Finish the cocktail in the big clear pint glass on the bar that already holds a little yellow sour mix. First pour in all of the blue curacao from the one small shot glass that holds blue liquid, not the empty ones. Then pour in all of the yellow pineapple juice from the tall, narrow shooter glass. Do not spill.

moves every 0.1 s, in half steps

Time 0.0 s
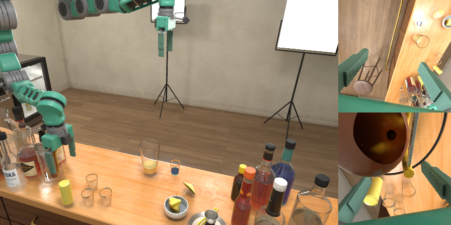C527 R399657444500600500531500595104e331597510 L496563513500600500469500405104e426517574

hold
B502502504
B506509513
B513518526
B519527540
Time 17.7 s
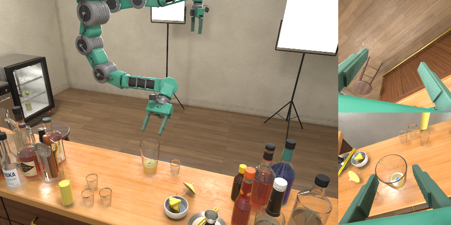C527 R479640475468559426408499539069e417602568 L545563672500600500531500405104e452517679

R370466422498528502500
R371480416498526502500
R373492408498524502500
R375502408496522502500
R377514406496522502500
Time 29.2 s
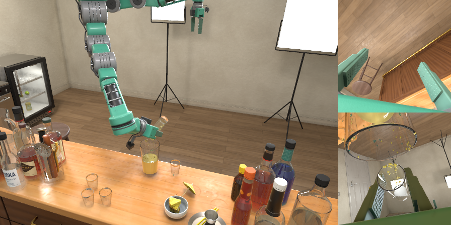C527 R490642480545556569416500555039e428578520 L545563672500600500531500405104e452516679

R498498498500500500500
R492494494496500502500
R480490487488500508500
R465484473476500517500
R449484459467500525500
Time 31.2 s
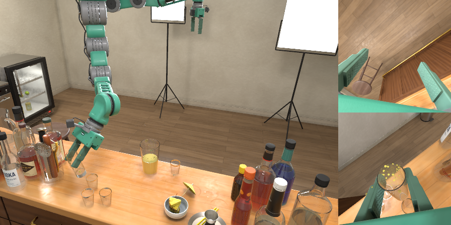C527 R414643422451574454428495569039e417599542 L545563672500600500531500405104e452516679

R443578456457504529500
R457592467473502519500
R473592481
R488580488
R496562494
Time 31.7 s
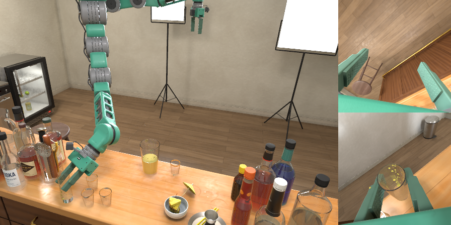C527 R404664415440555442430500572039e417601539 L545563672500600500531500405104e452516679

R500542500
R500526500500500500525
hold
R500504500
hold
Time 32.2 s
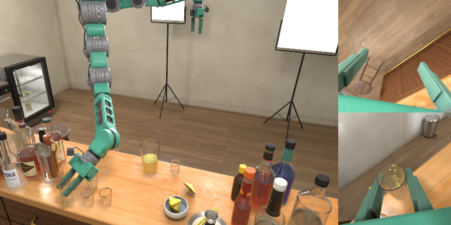C527 R404669415440555442430500572040e418600537 L545563672500600500531500405104e452516679

hold
hold
hold
hold
hold
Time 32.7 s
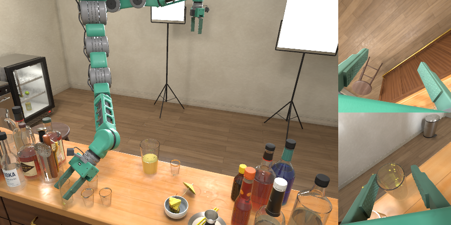C527 R404669415440555442430500572064e418600537 L545563672500600500531500405104e452516679

hold
R506494506
R514484514
R529468525
R541452535500500498500
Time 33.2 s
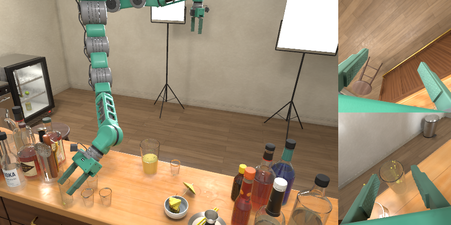C527 R407665418440555442430500572064e418601540 L545563672500600500531500405104e452516679

R549434543
R551422549500500500540
R549412547
R545410545
R539412537
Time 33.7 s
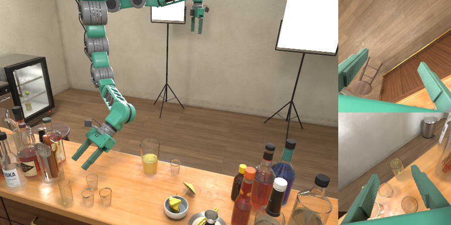C527 R419645430441556442430500571064e417604552 L545563672500600500531500405104e452516679

R531424531
R523442521
R514462514
R506484508
hold
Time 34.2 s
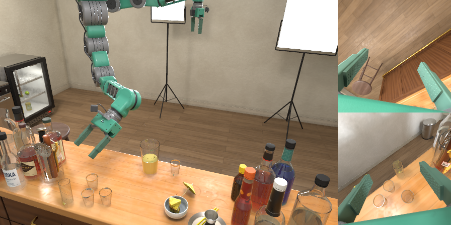C527 R424634434441556442430500572103e417603554 L545563672500600500531500405104e452516679

hold
hold
hold
hold
hold
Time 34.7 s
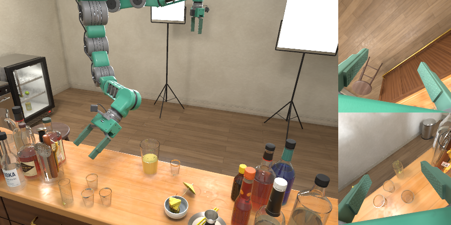C527 R423634434441556442430500572104e417603554 L545563672500600500531500405104e452516679

hold
hold
hold
hold
hold
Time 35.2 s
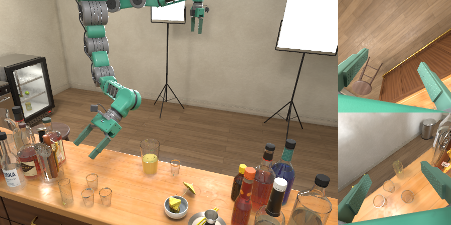C527 R423634434441556442430500572104e417603554 L545563672500600500531500405104e452516679

hold
hold
hold
hold
hold
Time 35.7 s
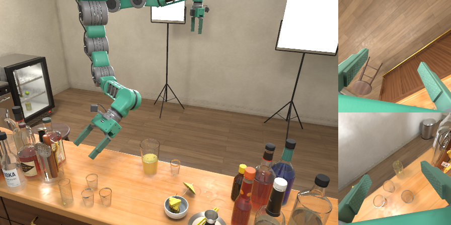C527 R423634434441556442430500572104e417603554 L545563672500600500531500405104e452516679

done
